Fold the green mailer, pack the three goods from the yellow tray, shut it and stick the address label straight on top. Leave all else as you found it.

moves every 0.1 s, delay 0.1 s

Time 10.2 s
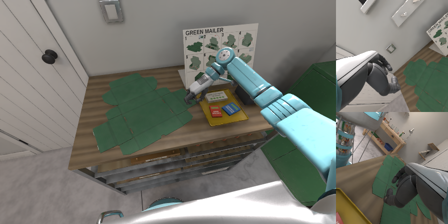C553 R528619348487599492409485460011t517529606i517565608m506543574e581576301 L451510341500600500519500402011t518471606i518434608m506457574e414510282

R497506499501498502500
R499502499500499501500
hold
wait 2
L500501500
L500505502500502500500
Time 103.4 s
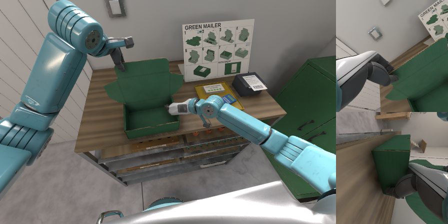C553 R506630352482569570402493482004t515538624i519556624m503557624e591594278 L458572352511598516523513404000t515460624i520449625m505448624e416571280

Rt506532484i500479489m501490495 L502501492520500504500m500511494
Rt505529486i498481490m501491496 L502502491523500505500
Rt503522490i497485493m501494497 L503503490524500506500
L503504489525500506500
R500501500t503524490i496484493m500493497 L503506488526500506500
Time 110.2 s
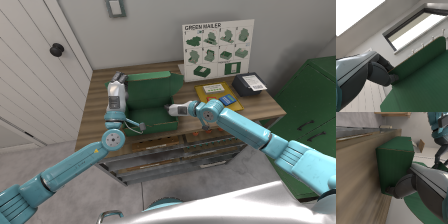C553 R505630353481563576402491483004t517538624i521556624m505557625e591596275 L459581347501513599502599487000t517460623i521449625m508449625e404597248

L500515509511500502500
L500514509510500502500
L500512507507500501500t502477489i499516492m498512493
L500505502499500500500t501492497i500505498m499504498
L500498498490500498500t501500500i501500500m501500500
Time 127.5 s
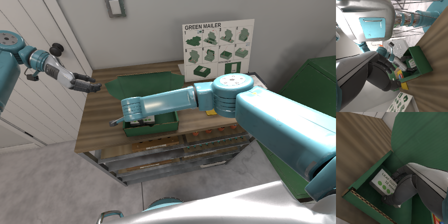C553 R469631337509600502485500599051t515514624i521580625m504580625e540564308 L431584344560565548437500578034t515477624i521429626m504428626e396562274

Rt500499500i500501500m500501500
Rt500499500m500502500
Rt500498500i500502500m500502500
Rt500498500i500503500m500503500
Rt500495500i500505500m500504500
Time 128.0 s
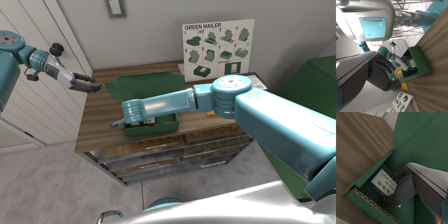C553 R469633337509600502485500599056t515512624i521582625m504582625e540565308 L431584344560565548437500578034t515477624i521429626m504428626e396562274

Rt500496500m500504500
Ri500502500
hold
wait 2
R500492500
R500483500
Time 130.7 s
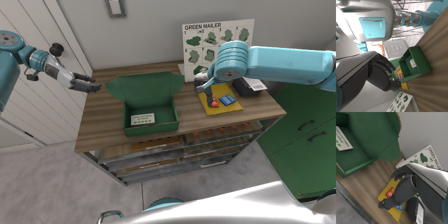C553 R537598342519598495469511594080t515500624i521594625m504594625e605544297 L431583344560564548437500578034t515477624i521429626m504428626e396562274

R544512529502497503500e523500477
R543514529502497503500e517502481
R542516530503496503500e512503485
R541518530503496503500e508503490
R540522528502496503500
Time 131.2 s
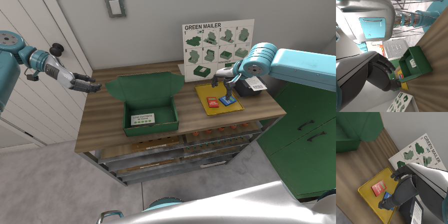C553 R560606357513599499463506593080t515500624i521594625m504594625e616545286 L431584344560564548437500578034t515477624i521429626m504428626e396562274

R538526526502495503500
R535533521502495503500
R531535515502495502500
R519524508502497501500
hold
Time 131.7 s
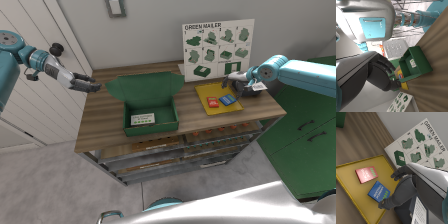C553 R579620369508600503455501589080t515500624i521594625m504594625e617549285 L431583344560565548437500578034t515477624i521429626m504428626e396562274

hold
hold
R500500500
hold
R499507500
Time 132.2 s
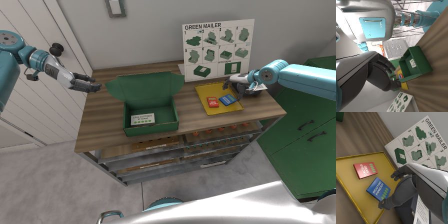C553 R581623370508600504454500589080t515500624i521594625m504594625e616550285 L431583344560565548437500578034t515477624i521429626m504428626e396562274

R498520499
R498527499
R499524500
R500515500
hold
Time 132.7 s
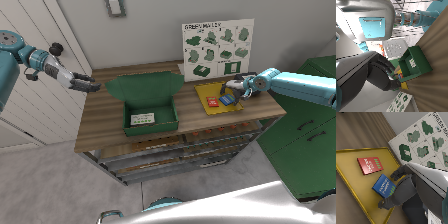C553 R580632369508600504454500589080t515500624i521594625m504594625e614553286 L431583344560565548437500578034t515477624i521429626m504428626e396562274

hold
R501501500
Rt500505500i500495500m500495500
hold
R500501500i500495500m500495500
Rt500505500i500495500m500495500
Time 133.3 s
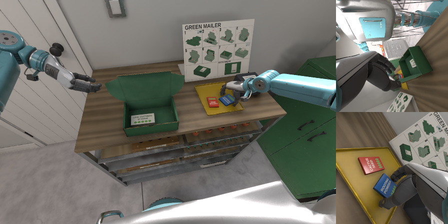C553 R580633370508600504454500589073t515503624i521591625m504590625e614554287 L431583344560564548437500578034t515477624i521429626m504428626e396562274

Ri500494500m500495500
Rt500505500i500494500m500495500
Rt500505500i500494500m500495500
Rt500505500i500494500m500495500
Rt500505500i500494500m500495500
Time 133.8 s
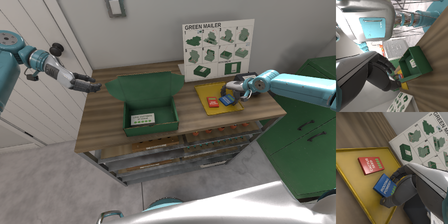C553 R580633370508600505454499589061t515508624i521584625m504582625e614554287 L431583344560564548437500578034t515477624i521429626m504428626e396562274

Rt500505500i500495500m500495500
Rt501500500i500495500m500500499
Rt500499500i500495500
Rt500501500i501500500m500499500
Rt500506500i500498500m500498500
Rt500509500i500497500m500497500
hold
Ri500495500m500497500
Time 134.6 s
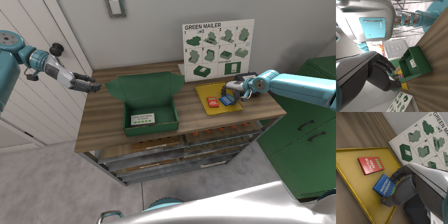C553 R580633370507600505454499589055t515510625i521580625m504580625e614554287 L431583344560564548437500578034t515477624i521429626m504428626e396562274

Rm500496500
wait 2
R501497499
R501491499
R500481500
R497474500
R487465497500501500500e505485498
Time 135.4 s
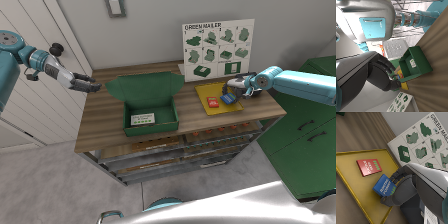C553 R580628369508600504454500589054t515510625i521579626m504579626e615552286 L431583344560565548437500578034t515477624i521429626m504428626e396562274

R476460493499503500500
R467462486500504500500
R463468480500505500500
R460475476500505501500
R458480473500504501500
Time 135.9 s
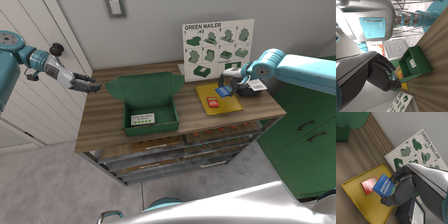C553 R565609363508600504460499592054t515510625i521579626m504579626e617546284 L431584344560564548437500578034t515477624i521429626m504428626e396562274

R456485473500504500500
R454488473499504500500e488498515
R453490474499504500500
R453492475500504500500
R452494478500504500500
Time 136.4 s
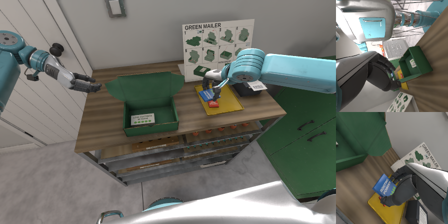C553 R542602349508600503467499594054t515510625i521579626m504579626e613546290 L431584344560565548437500578034t515477624i521429626m504428626e396562274

R450495479499504500500
R449496481499503500500e460504529
R449497484500503500500e455502528
R448498487500503500500
R447500488500504500500
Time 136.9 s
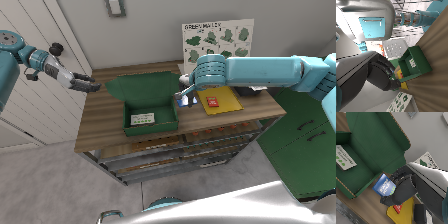C553 R515600339508600503473500596054t515510625i521579626m504579626e594548305 L431584344560565548437500578034t515477624i521429626m504428626e396562274

R447502491500504501500
R447505494500504501500
R448509497500504500500e443506508
R449514500500504500500e444506503
R454523504500504500500e450511498
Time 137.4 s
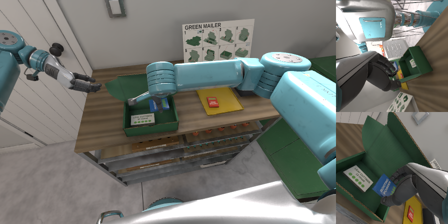C553 R487602336509600502480500598054t515510625i521579626m504579626e565552313 L431583344560565548437500578034t515477624i521429626m504428626e396562274

R461529506500504500500e458515494
R478522504501503501500
R492508502501501501500
R500501501
hold
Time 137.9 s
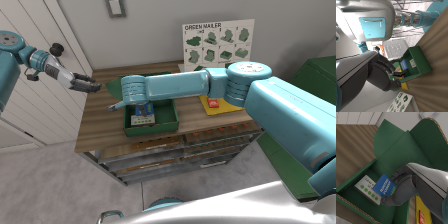C553 R474612338508600502486500599054t515510625i521579626m504579626e547557312 L431584344560565548437500578034t515477624i521429626m504428626e396562274

hold
hold
R501513500
R501525500
R501532500
R500532500
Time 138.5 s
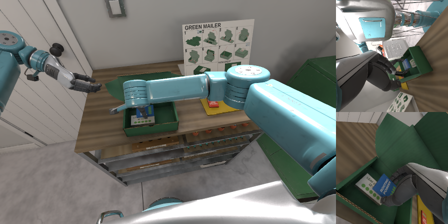C553 R474617338508600502485500599054t515510625i521579626m504579626e547560311 L431584344560565548437500578034t515477624i521429626m504428626e396562274

R500526500
R500517500t501505500i500497500m500497499e498506498
R500508500t500502500i500499500m500499500
Rt500499500i500501500m500501500
Ri500501500m500502500
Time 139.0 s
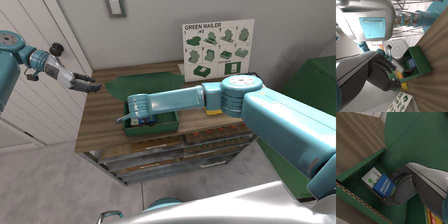C553 R474628338508600502485500599055t516509625i521579626m504579626e546565309 L431584344560565548437500578034t515477624i521429626m504428626e396562274

Rt500498500i500502500m500502500
Rt500498500i500503500m500503500
Rt500495500i500506500m500506500
Rt500498500i500506500m500506500
hold
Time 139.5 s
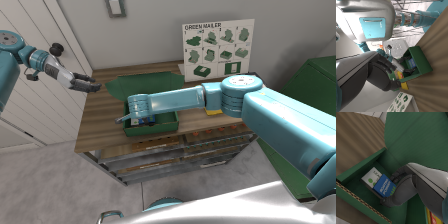C553 R474628338508600502485500599063t515506625i521584626m504584626e546565309 L431583344560564548437500578034t515477624i521429626m504428626e396562274

Rt500501500
hold
hold
R500493500
R500483500
R500472500
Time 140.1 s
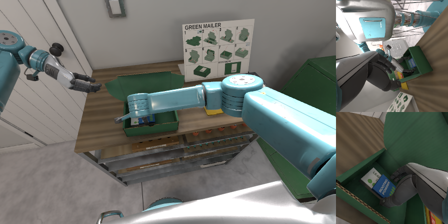C553 R474626338508600502485500599067t515506625i521587626m504587626e547565309 L431583344560565548437500578034t515477624i521429626m504428626e396562274

R500466500
R500467500e501482505
R503473500501501500500e503484505
R519480500505503500500e516489505
R538487501510505500500e531495504
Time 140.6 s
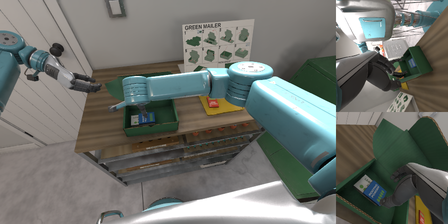C553 R476611338508600503486498599067t515506625i521587626m504588626e548557312 L431584344560564548437500578034t515477624i521429626m504428626e396562274

R551496503509505500500e544497502
R555503506506504500500t500497500i500504500m500504500
R555506509503503501500t500491500i500509500m500509500
R555507511501502501500t500489500i500511500m500511500
R555507514500502500500e552495487
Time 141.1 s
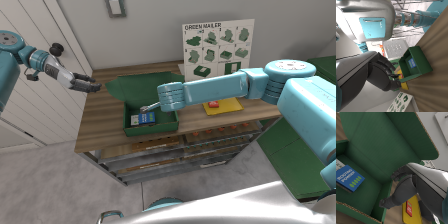C553 R502610341507599515493486599079t515500625i521594626m504594626e571556311 L431584344560564548437500578034t515477624i521429626m504428626e396562274

R554506516500502500500e550493484
R553505518499502501500e545491482
R553506520
R552505523498502500500
R551505524497502500500
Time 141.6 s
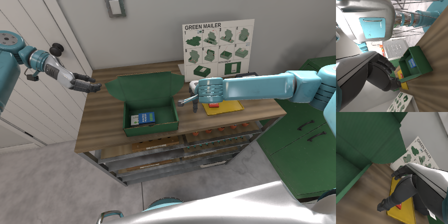C553 R531613350507599513496487599090t515494625i521600626m504599626e596553302 L431584344560564548437500578034t515477624i521429626m504428626e396562274

R550505526496501500500
R548509527495501500500e519491486
R543518527494501499500
R535525524493500498500
R520519514495500499500
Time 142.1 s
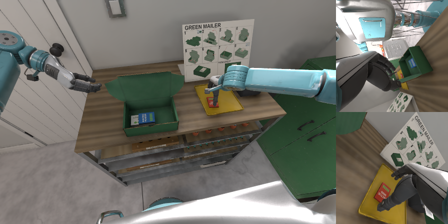C553 R555619363508600504498496600090t515494625i521600626m504599626e608550294 L431584344560564548437500578034t515477624i521429626m504428626e396562274

R507507505
hold
hold
R500514500
R501526501
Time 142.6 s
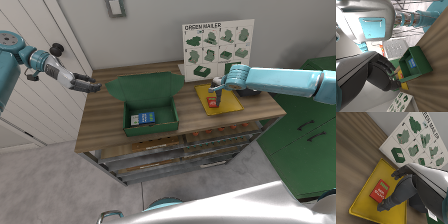C553 R559623366508600501498499600090t515494625i521600626m504599626e608551294 L431584344560564548437500578034t515477624i521429626m504428626e396562274

R500527500
R500519500500500500500
R500510500
hold
hold
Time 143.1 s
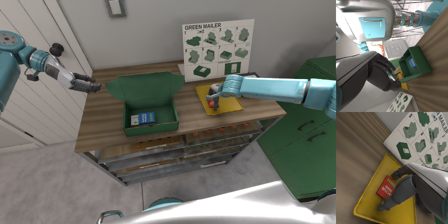C553 R559633366508600501498499600090t515494625i521599626m504599626e605556295 L431584344560564548437500578034t515477624i521429626m504428626e396562274

Rt500502500i500498500m500498500
Rt500504500i500496500m500496500
Rt500504500
Rt500504500i500497500m500496500
R500501500t500504500i500496500m500496500
Rt500504500m500495500
Rt500504500i500496500m500495500
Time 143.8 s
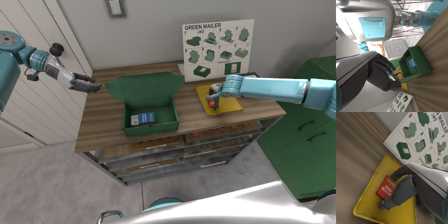C553 R559633366508600501498499600079t515500625i521594626m504593626e605556295 L431584344560564548437500578034t515477624i521429626m504428626e396562274

Rt500504500i500496500m500495500
Rt500504500i500496500m500495500
Rt500504500i500496500m500495500
Rt500504500i500496500m500495500
Rt500499500i500495500m500500499
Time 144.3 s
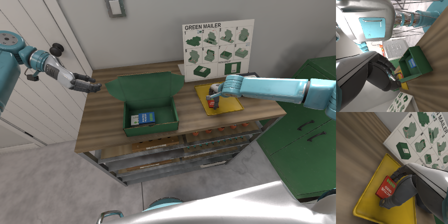C553 R559633366508600501498499600070t515504624i521590625m504586626e605556295 L431584344560564548437500578034t515477624i521429626m504428626e396562274

Rt500499500i500495500
Ri500495500m500501500
Ri500495500
Ri500495500
Rt500504500i500498500m500499500
Rt500508500i500497500m500497499
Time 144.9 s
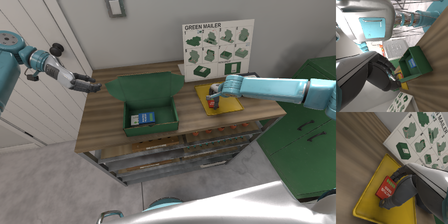C553 R559633366508600501498499600069t515502624i521585625m504587625e605556295 L431584344560564548437500578034t515477624i521429626m504428626e396562274

hold
Rt501508500i500495500m500497500
Ri500494500
Rm500497500
hold
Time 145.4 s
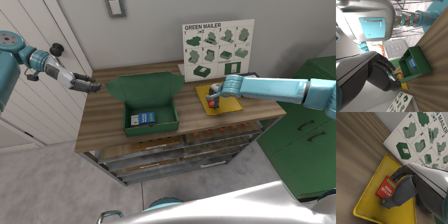C553 R559633366508600501498499600066t515505624i521586625m504586625e605556295 L431584344560564548437500578034t515477624i521429626m504428626e396562274

R500500499
R500496499
R500491500
R500481501e503488501
R498474499
R489468492500499500500
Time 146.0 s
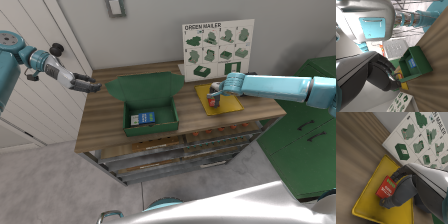C553 R559629365508600501498500600066t515505624i521585625m504586625e606553295 L431584344560565548437500578034t515477624i521429626m504428626e396562274

R478467483500498500500
R466474477500497500500
R458485473499497500500
R454492473499497500500e481501515
R453493474500498500500e477501517
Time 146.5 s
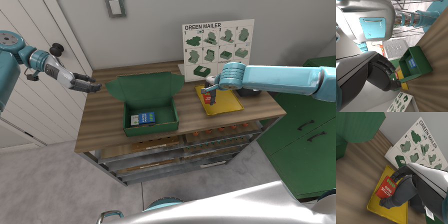C553 R548616358508600501495499600066t515505624i521585625m504586625e606549296 L431584344560564548437500578034t515477624i521429626m504428626e396562274

R452490477500498500500e472501519
R451487480500498500500e468501520
R451485483500498500500e465499520
R451484485499497500500e463498518
R450485488499497500500e458497517
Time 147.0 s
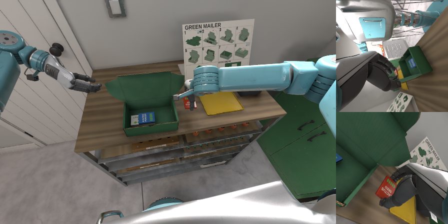C553 R521609345508600502491499600066t515505624i521585625m504586625e591549306 L431584344560565548437500578034t515477624i521429626m504428626e396562274

R450490491500497500500t499507500e455500514
R454508493500498500500e457507510
R462524495500498500500e463514505
R479521497
R493508499
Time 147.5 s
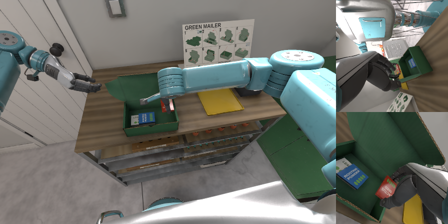C553 R496610341509600501486500599066t515505624i521585625m504586625e569552313 L431584344560565548437500578034t515477624i521429626m504428626e396562274

hold
hold
R500511500
R500521500
R501528500
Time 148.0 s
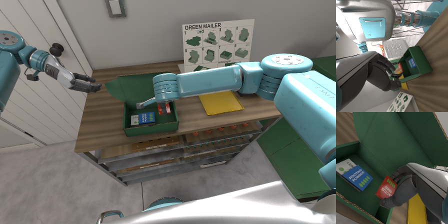C553 R494612340508600502486500599066t514505624i521585625m504586625e567554313 L431584344560564548437500578034t515477624i521429626m504428626e396562274

R500528500
R500530500
R500528500t501507501e496512497
R500523500
R500516500t501506500i500496500m500498500
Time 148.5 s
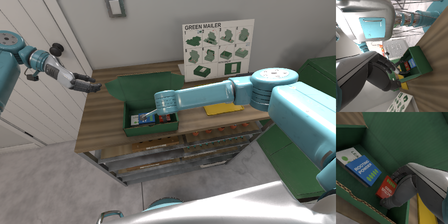C553 R494628340508600501486500599066t514504624i521585625m504586625e565562311 L431584344560565548437500578034t515477624i521429626m504428626e396562274

R500509500t500502500i500499500m500499500
Rt499500500i500501500m500501500
Rt500499500i500502500m500502500
Rt500498500i500502500m500503500
Rt500498500i500503500m500503500
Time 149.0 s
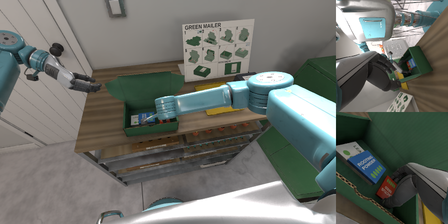C553 R495633340508600501486500599069t514503624i521586625m504587625e565564310 L431583344560564548437500578034t515477624i521429626m504428626e396562274

Rt500496500i500507500m500505500
Rt500498500i500507500
Ri500503500m500503500
Rt501501500
hold
hold
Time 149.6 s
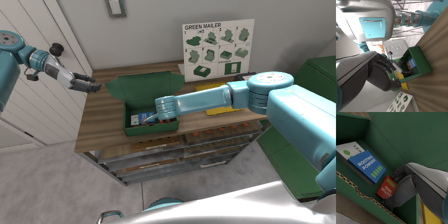C553 R495633340508600501486500599079t515500624i521593625m504592625e565564310 L431584344560565548437500578034t515477624i521429626m504428626e396562274

R500492500
R500483500
R500472500
R500463500e504479506
R500458500e504476506
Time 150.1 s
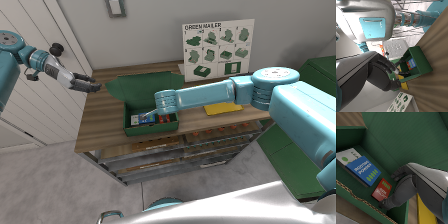C553 R495624340508600501486500599078t515500624i521593625m504593625e566561311 L431584344560564548437500578034t515477624i521429626m504428626e396562274

R501456499499499499500t500503500i500497500m500497500e504475505
R506457492495493493500t500509500i500492500m500492500
R512459485492487487500t500512500i500488500m500488500
R515465483489484484500t500512500i500488500m500488500
R516471484488483485500t500511500i500488500m500488500
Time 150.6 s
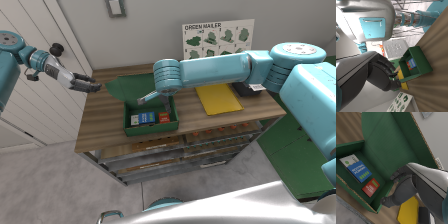C553 R498602336520598496474509596058t515510624i521583625m504583625e568547314 L431584344560564548437500578034t515477624i521429626m504428626e396562274

R517477487488482486500t500510500i500493500m500495500
R518482489487482487500t500503500i500495500m500495500
R518487491487481489500t500502500i500496500m500496500
R517490493487480491500t500499500i500499500m500499500
R517494495487480493500t500504499i500497499m500499499
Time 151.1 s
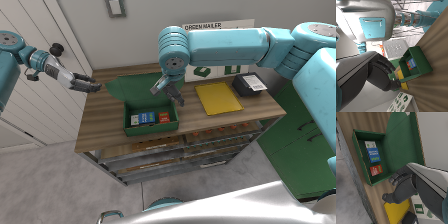C553 R508592329545588486450538578038t516519624i521572625m504572625e572538313 L431584344560564548437500578034t515477624i521429626m504428626e396562274

R517496498486480495500t500502500i500499500m500499500e512495497
R515498500486479496500t500502500i500499500
R515500502487478498500t500505500i500497500m500498500
R514501504488478500500t500501500i500499500m500499500
R514501506488478502500i500501500
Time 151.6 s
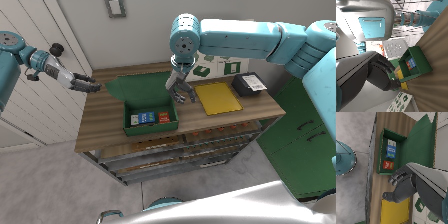C553 R517591329556581485429557542032t516524624i521569625m504571625e577537312 L431584344560564548437500578034t515477624i521429626m504428626e396562274

R513501508489477503500m500501500
R512501510490477505500
R510501511490478506500
R509501512491478507500
R508499514492478509500
